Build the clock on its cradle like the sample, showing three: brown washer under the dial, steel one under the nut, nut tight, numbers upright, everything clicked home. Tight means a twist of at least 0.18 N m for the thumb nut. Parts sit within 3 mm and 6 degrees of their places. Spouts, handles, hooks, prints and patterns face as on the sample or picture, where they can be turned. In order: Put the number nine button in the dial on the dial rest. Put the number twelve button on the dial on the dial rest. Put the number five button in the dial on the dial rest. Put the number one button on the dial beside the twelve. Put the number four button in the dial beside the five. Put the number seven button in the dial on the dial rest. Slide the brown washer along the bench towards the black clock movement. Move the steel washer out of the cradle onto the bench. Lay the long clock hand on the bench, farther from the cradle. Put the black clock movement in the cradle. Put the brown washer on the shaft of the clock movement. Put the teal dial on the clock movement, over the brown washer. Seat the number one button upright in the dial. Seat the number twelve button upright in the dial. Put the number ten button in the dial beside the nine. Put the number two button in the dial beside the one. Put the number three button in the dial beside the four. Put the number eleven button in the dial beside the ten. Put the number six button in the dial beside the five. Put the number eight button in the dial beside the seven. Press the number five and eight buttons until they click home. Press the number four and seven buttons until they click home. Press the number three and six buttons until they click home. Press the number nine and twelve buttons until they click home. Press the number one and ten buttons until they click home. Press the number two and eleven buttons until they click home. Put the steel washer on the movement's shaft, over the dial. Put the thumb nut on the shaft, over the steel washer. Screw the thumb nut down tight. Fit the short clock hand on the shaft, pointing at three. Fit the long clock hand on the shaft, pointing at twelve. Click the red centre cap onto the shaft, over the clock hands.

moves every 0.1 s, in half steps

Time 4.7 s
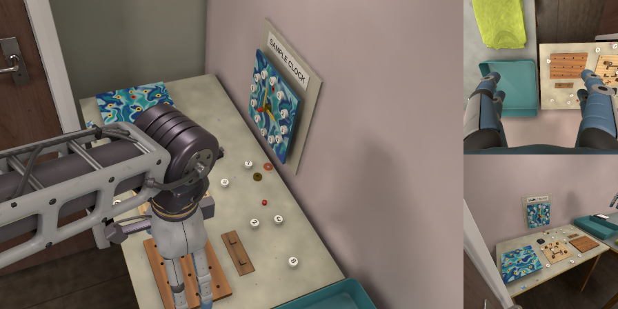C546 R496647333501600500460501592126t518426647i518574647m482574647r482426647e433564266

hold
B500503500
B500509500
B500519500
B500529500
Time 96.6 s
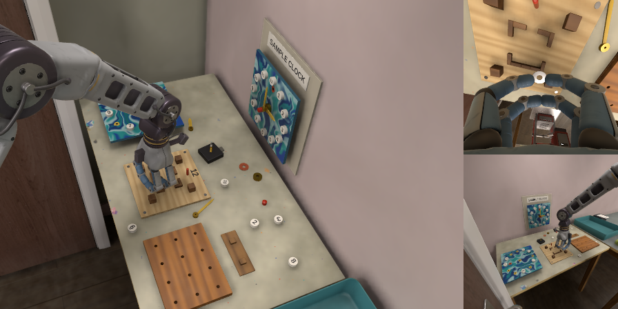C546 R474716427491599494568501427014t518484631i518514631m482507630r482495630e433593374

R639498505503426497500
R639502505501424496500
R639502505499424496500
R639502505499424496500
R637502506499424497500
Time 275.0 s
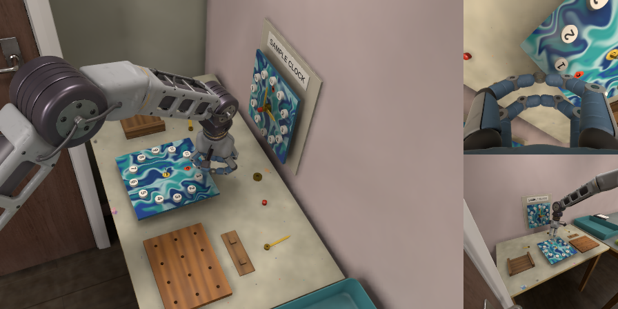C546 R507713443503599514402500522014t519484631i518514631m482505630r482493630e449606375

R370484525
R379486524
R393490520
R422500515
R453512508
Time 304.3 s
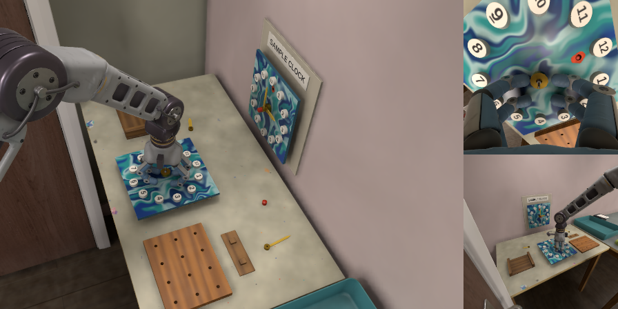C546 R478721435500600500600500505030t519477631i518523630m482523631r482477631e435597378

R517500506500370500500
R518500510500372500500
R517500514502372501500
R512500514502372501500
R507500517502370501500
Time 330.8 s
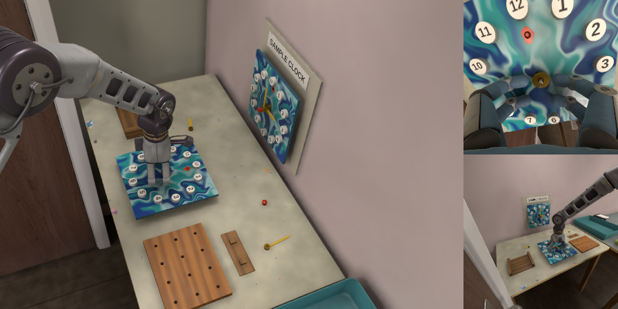C546 R473721439501600500516500401033t518476630i518525630m482524631r482476631e432597380

R499488497499502502500
R498476499499500502500t500501500i500499500m500498500r500502500
R501462509502486501500t500504500i500496500m500496500r500504500
R506460521502470501500t500505498i500491497m500491496r500509496
R509468530504448499500t501500500i500499500m500499500r500501500
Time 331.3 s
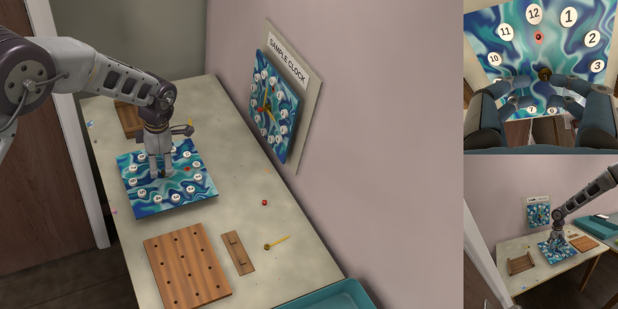C546 R474714441500600501528501404023t518480629i518519629m482518629r482482629e431595378

R510484535504430499500t500499500i500499500m500499500r500501500
R511496537504420499500t500506498i500489496m500489496r500511496
R510500539505418497500t500500501i500500501m500501501r500499501
R511500537507418498500t500500501
R509500537507418498500t500498502
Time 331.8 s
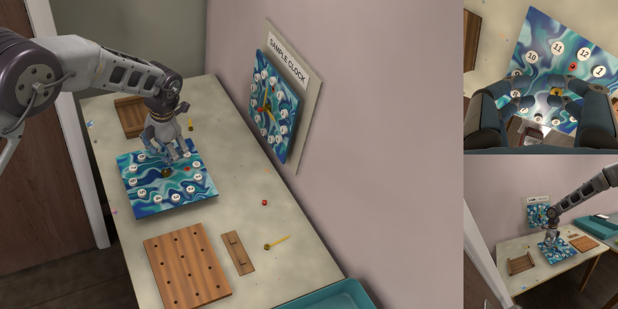C546 R477713451499600505583503444022t518480630i518518630m482518630r482482630e432599381

R512502533506418496500m500503501r500497501
R510500535506418494500
R510500533506418494500
R508500532506418496500
R509500530506418494500
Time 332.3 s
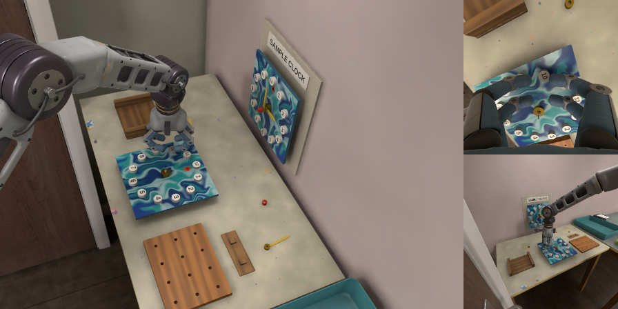C546 R479713458499600508600501504024t518480631i518520630m482520630r482480630e434603385

R509500530508418494500
R509500530509420492500
R510500533507420492500
R508500532508418490500
R509502530508418490500
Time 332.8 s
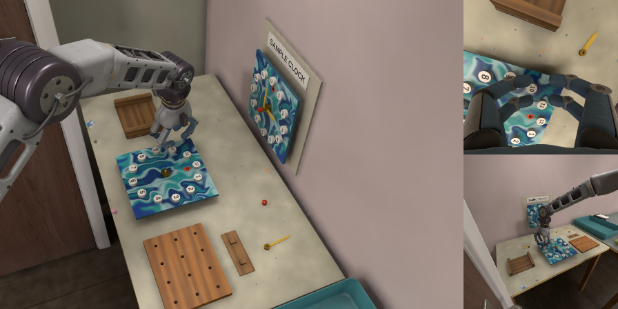C546 R481713467498599513568492573024t518480631i518520630m482520630r482480630e436608388

R509498530508418490500
R509502530506420487500
R509500530506420487500
R509500530508420488500
R508502532508418488500
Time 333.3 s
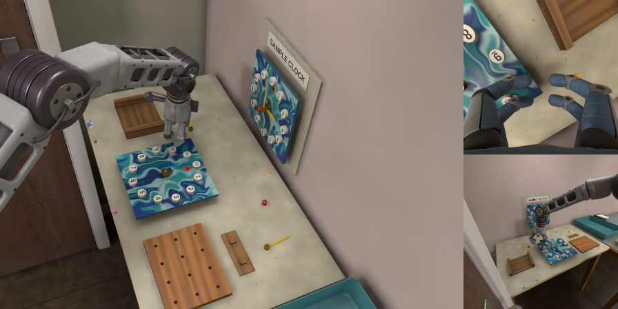C546 R484713475497598517505483598024t518480631i518520630m482520630r482480630e437614391

R508500532509418486500
R508500532507420483500
R510500533507420483500
R508500532507420483500
R510502533507420483500
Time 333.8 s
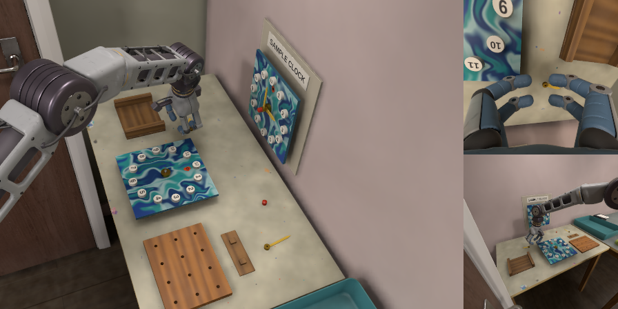C546 R486713483497598521439482577024t518480631i518520630m482520630r482480630e439621394

R510500535510420482500
R511500537510420482500
R509502537508420482500
R510504535508422482500
R508510532509424480500
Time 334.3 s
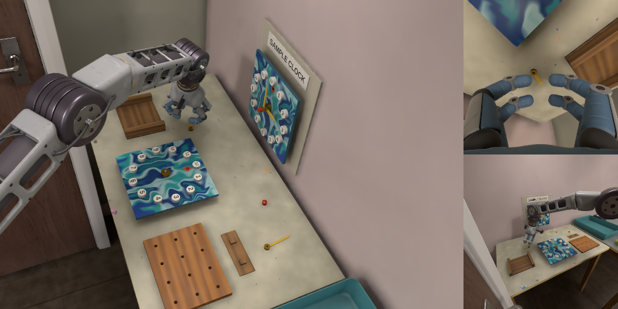C546 R488713491496597525404490525024t518480631i518520630m482520630r482480630e441631398

R510516528509428480500
R508528528507448485500
R507540523502470492500
R503542516
R501536509
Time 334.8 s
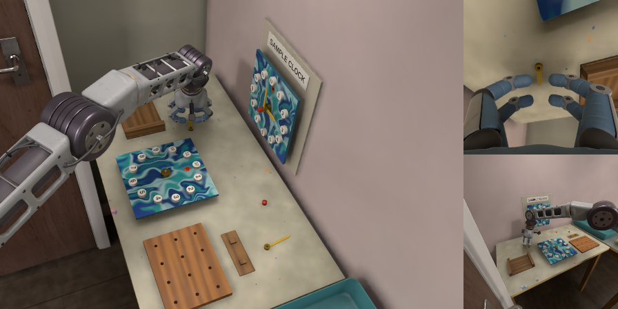C546 R490721497496596527401500487024t518480631i518520630m482520630r482480630e443644402

R501520503
hold
hold
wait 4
R499502502
R501506503
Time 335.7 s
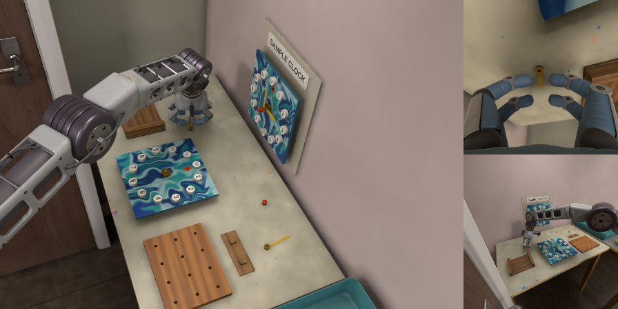C546 R490723497496596527401500487024t518480631i518520630m482520630r482480630e443646402

R501510503503498499500
R504510501
R502508501
R502510501
R499510502
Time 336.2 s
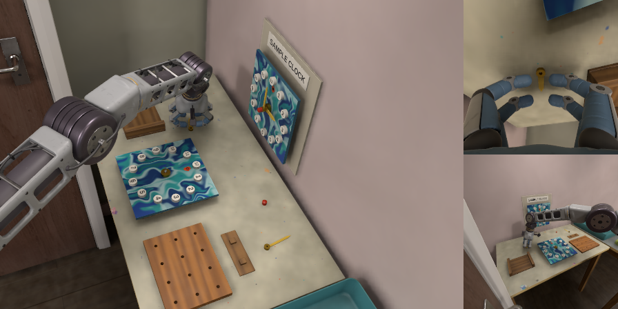C546 R491726498496596528401500486024t518480631i518520630m482520630r482480630e443647402

R499510502
R500510500
R500508500
R500510500
R500508500
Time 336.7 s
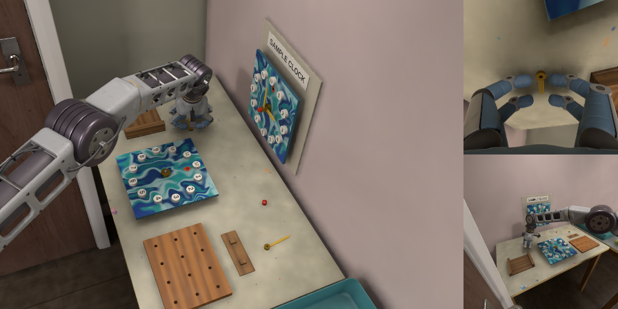C546 R491728498496596528401500486024t518480631i518520630m482520630r482480630e443649403

R500506500
R500506500
R500506500
R500508500
R500508500
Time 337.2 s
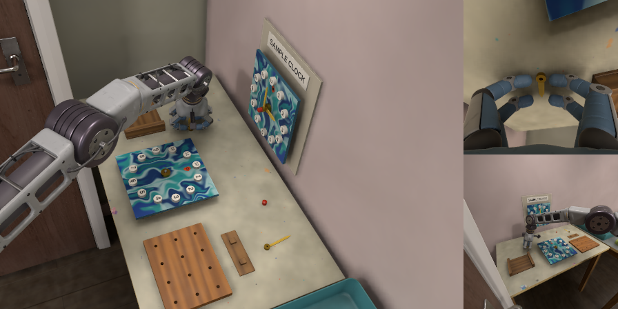C546 R491729498497596528401500486023t518480630i518520630m482520630r482480630e443649403

R500500500
hold
hold
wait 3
Rt500504500i500497500m500497500r500503500
Rt500506500i500495500m500495500r500505500
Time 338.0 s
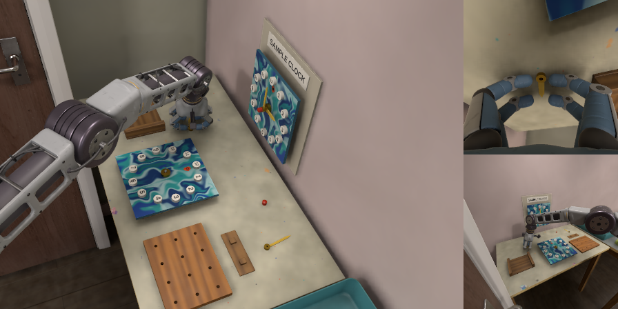C546 R491729498496596528401500486020t518482631i518519630m482519631r482481630e443649403

hold
Rt500503500i500495500m500495500r500505500
Rt500502500i500495500m500495500r500505500
Rt500502500i500495500m500495500r500505500
Rt500498500i500501500m500495500r500505500
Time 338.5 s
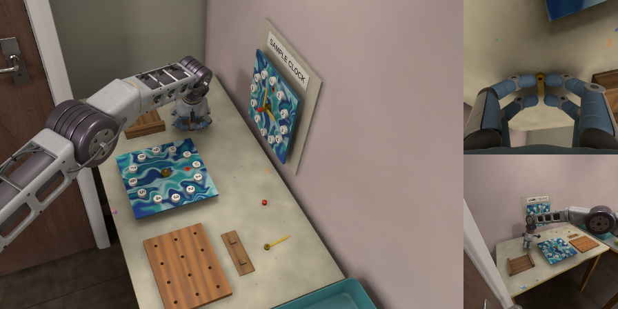C546 R491729498496596528401500486011t518486631i518513631m482511631r482489630e443649403

Rm500495500r500505500
Rm500495500r500505500
Rm500495500r500505500
Rt500503500i500497499m500498499r500502499
Rt500504499i500495498m500497498r500502498
Rr500502498
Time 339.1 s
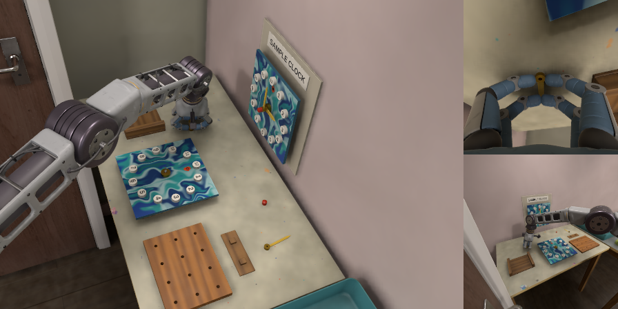C546 R491729498496596528401500486011t518486630i518514630m482507631r482493630e443649403

Rt500503499i500496499r500503498
hold
hold
R500488500497510503500
R498474499494520504500
R499452496491538508500
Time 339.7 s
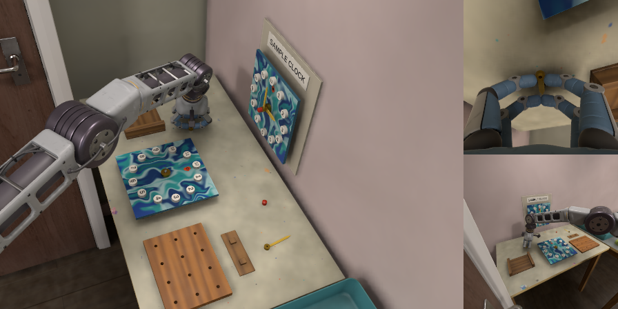C546 R491727498497596526400498493009t518487630i518513631m482506630r482493630e443650403

R497438489488554511500
R497444472486570512500
R493458456484576512500t500503499i500495498m500496498r500504498
R491472438482580511500
R489486431482580509500t500504498i500494497m500495497r500505497
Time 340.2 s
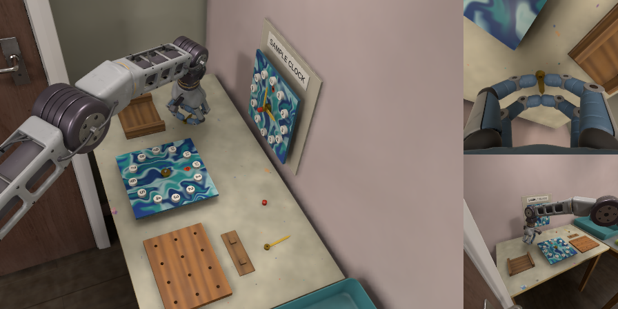C546 R490715490500599516413492549009t518487631i518512631m482506630r482494630e441636401

R490490427484582505500i500493497
R490492427486582504500i500493496m500494497r500506497
R489490429487582502500
R489490431485580501500
R490492434486580498500t500505497
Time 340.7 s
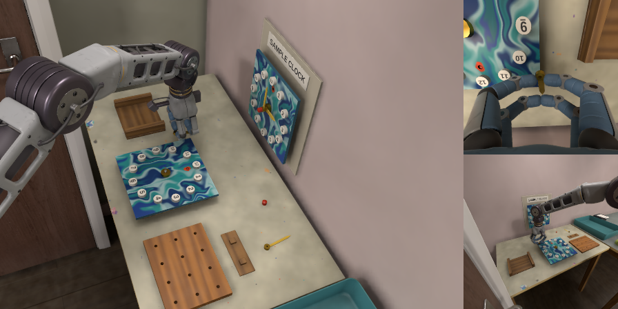C546 R487713473503600504459497591009t518487631i518512631m482506630r482494630e437619394

R491492432487582496500
R489490431487582494500
R489492429488582492500
R489492429489580488500
R490490427490580486500
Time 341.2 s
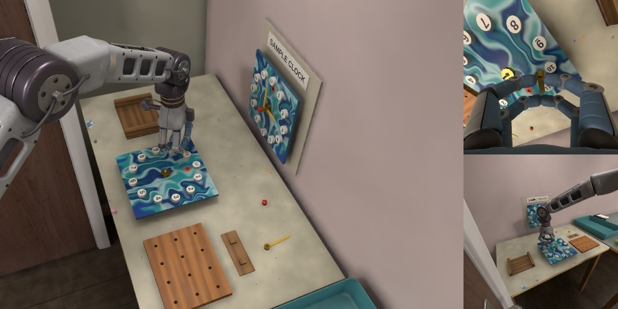C546 R484711454507599490534507594009t518487631i518512631m482506630r482494630e434607388

R489490425490580486500
R488490420490580484500
R489494425491576482500
R489498436494568481500
R493508456494550486500
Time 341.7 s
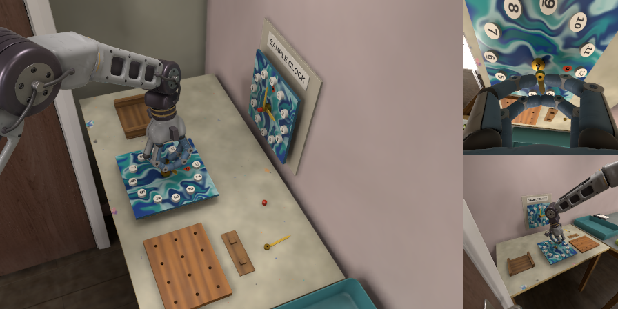C546 R482709435510597477585503553009t518487631i518512631m482506630r482494630e431598382

R496514473497532491500
R497514489497516495500t500504498i500494497m500495498r500505498
Rt500503499i500496498m500497499r500503499
hold
hold
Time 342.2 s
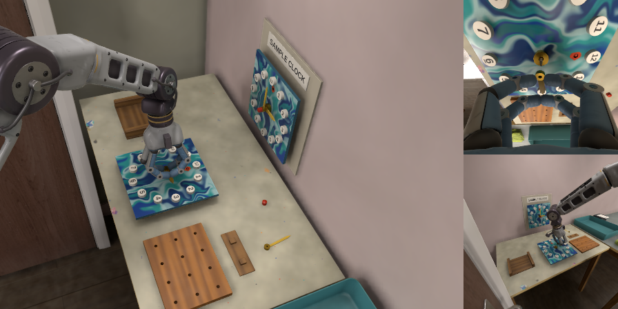C546 R481711431511596474592500539009t518487631i518512631m482506631r482494630e431598382

Rm500497498
hold
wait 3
R499500502499502502500
R498500506497504501500
R497500510495506503500
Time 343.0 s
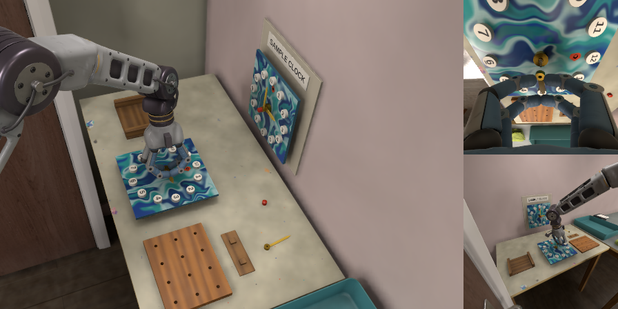C546 R481711432510596473592501538009t518487631i518512631m482506631r482494630e431599382

R496500511495508503500
R497500510495508503500
R497498510495508503500
R498500508496506501500
hold
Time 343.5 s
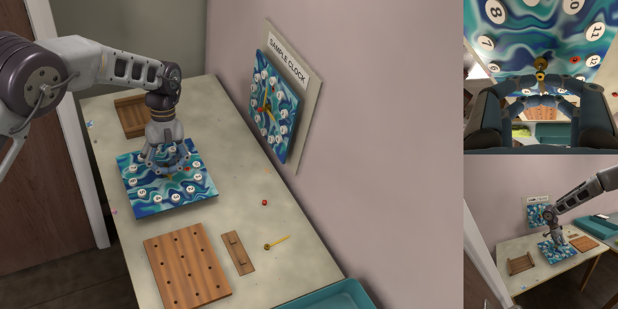C546 R480711434507595468595504532009t518487631i518512631m482506631r482494630e432603385

R499504502
R500506500
R500506500
R500506500
R500508500
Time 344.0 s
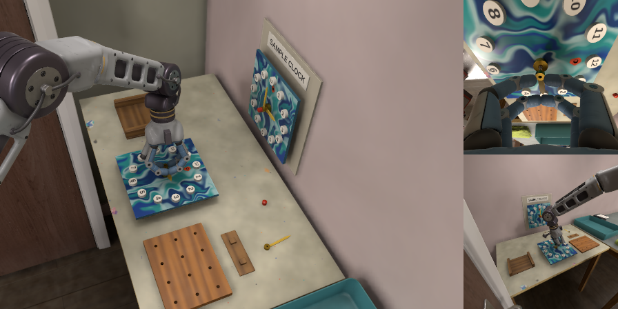C546 R480712434507595468595504532009t518487631i518512631m482506631r482494630e432603386

R500510500
R500510500
R500510500
R500508500
R500508500
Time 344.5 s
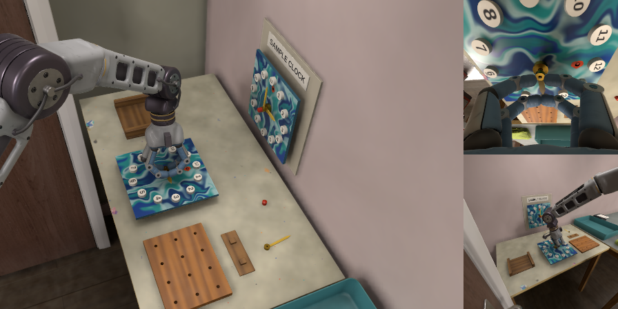C546 R480714434507595468595504532009t518487631i518512631m482506631r482494630e433604387

R500510500
R500510500
R500508500
R500506500
hold
Rt500503497
R500500500m500496498r500504498
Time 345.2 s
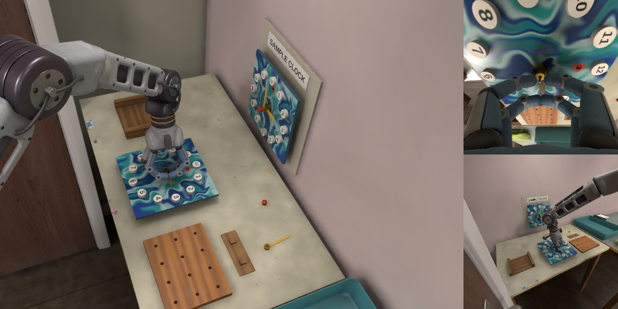C546 R480716434507595468595504532009t518487631i518512631m482506631r482494630e433605387

hold
Ri499496499
Ri499496499
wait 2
R500502500i499496498
R500504500t501506497i499493497m500493496r500507496
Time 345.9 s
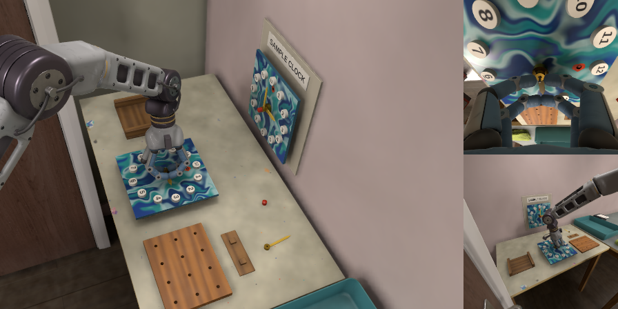C546 R480716434507595468595504532009t518487631i518512631m482506631r482494630e433605387

R500508500
R500510500t500507496i499491496m500492495r500508495
R501514498t500508496i499489495m500490494r500510494
R500516500t500509495i499488494m500489493r500511493
R501520498t500510495i499486493m500487492r500513492
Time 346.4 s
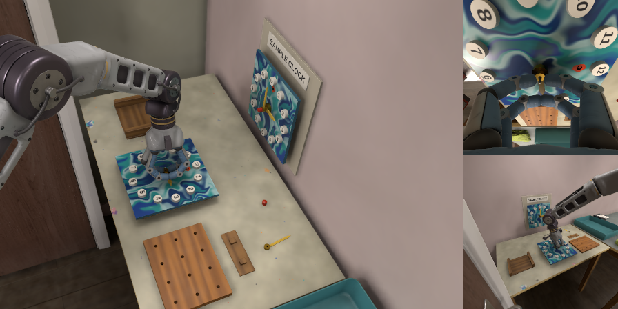C546 R480717434507595469595504532009t518487630i518512630m482506630r482494630e433605387

Rt500511494i500484491m500486490r500514490
R498520499t500512494i500483490m500484489r500516489
Ri500483491r500515490
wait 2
R500514500
R500508500
R500506500
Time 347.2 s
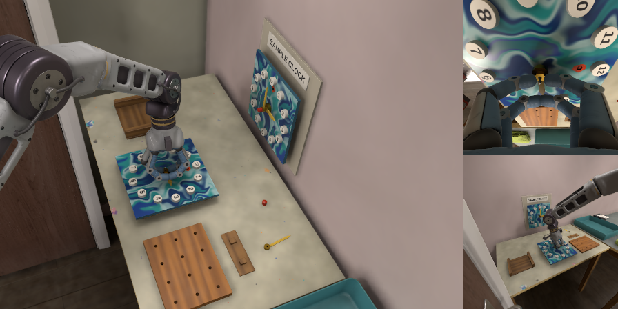C546 R480717434507595470595504532009t518487630i518512630m482505630r482495629e433605387

R500504500t500509496i500487493m500488493r500511493
R499504502t500503499i500495498m500496498r500504498
Rt500499500i500500499m500500501r500501500
Ri500501500m500501500r500499500
R500504500t500498500
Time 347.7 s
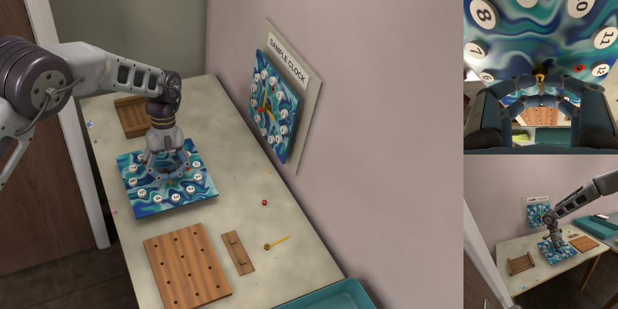C546 R480717434507595469595504532010t518486630i518512630m482507631r482494630e433606387

Rt500498500i500502500m500501499r500499499
Rt500496500i500504500m500502499r500498499
Rt500493500i500508500m500508500r500492500
Rt500495500i500506500m500510500r500490500
Rt500499501i500503501r500491501
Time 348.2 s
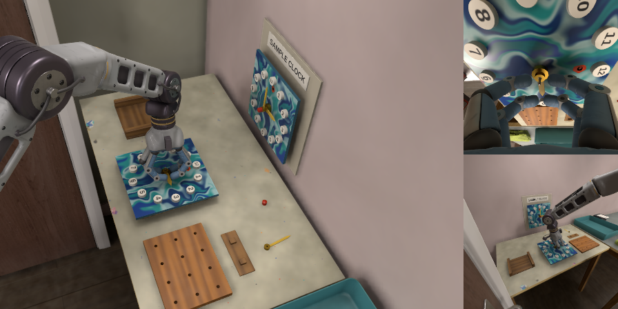C546 R480717434507595468595504532021t518481630i518518630m482511630r482489630e433606388

Rt500502501i500500501
hold
Ri500499500m500501500
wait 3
R503488499
R508478494500502500500t500498500i500501500m500502500r500498500
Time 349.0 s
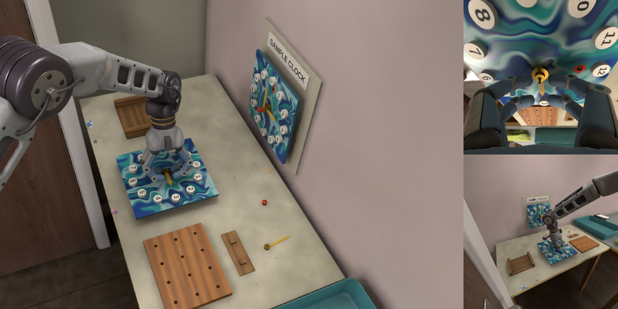C546 R480717434507595468595504532021t518482631i518519631m482518630r482482630e433606387

R533480475503516497500
R563494455508534494500
R589504432513552494500
R601510421513564492500
R609512418513572492500
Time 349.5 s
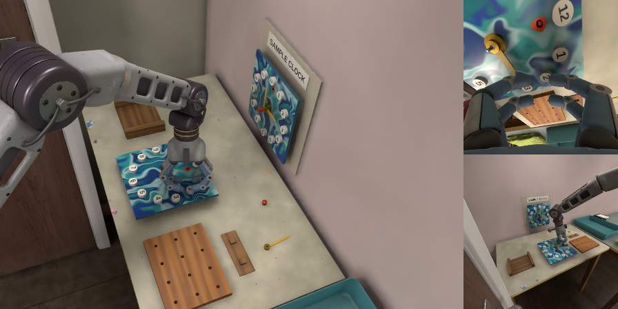C546 R496715422502596474600498501024t518480631i518520631m482520630r482480631e443603378

R609512418513576492500
R611512418513578494500
R609512418512580495500
R609514418509578499500
R606514419508572501500
